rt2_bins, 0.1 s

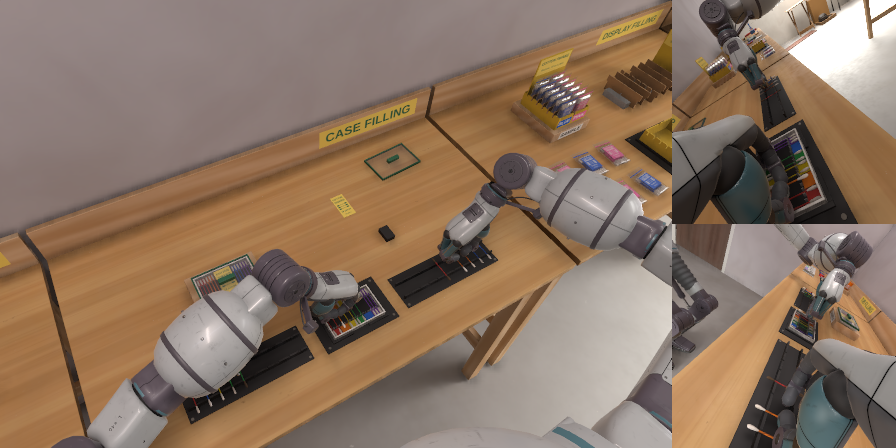R 604 -490 32, -3 0 -100, 9 100 0, 0, tips 24 44 133, 27 72 135, 9 54 92. L 629 -150 28, -1 0 -100, -4 100 0, 0, tips 24 -50 133, 28 -66 135, 9 -55 79. Base. Camera 200 159 1025, 51 -35 -79, -53 -85 3

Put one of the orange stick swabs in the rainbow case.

0 128 128 125 128 128 128 255 128 128 128 128 128 128 128 128 128 128 128 127 128 129 129 255 128 128 128 128 128 128 128 128 128 128 128 128
